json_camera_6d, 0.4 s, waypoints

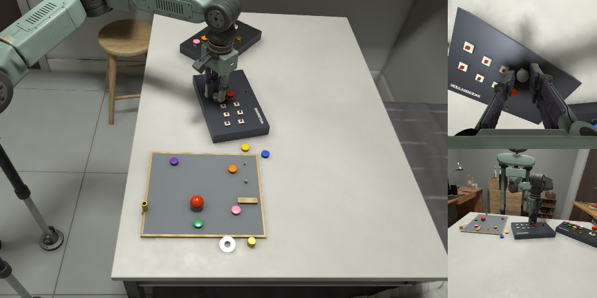R -19 -158 1087, -7 64 76, -71 -57 42, 26. Camera 789, 7 -65 -76
{"arm": {"position": [-0.019, -0.158, 1.087], "rotation": [-0.699, 0.513, -0.498, -0.712, -0.566, 0.415], "gripper": 0.026}}

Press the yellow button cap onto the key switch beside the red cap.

{"arm": {"position": [-0.009, -0.156, 1.065], "rotation": [-0.652, 0.548, -0.524, -0.755, -0.533, 0.382], "gripper": 0.026}}
